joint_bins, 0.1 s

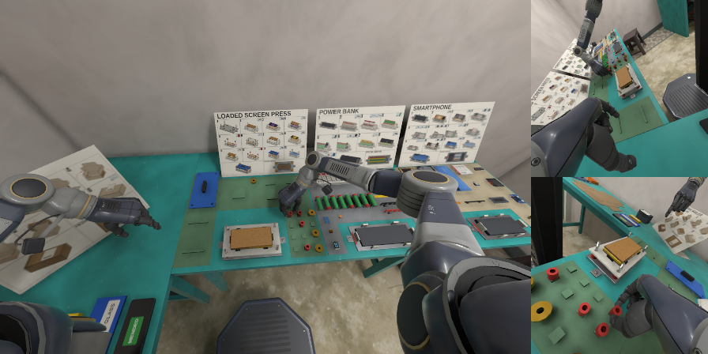R joints 33 72 -106 58 123 -73 -90, 462 -135 25, -17 -5 -98, -31 95 1, 5, tips 15 31 124, 16 58 125, 6 44 72, -10 40 64, -21 39 58. L joints 90 80 -92 96 116 -80 -78, 364 341 169, 0 -1 -100, -17 99 -1, 51, tips 15 -2 124, 15 -92 126, 6 -44 74, -10 -40 66, -21 -39 59. Torso joints 611. Base. Camera 111 -6 667, 65 -6 -76, -8 -100 0

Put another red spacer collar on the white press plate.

130 131 130 133 128 126 133 0 128 128 128 128 128 128 128 128 127 128 128 127 129 128 127 128 128 128 128 128 128 128 135 128 128 128 128 128 128 128 128 128 128 128 128 128 128 128 128 128 128 128
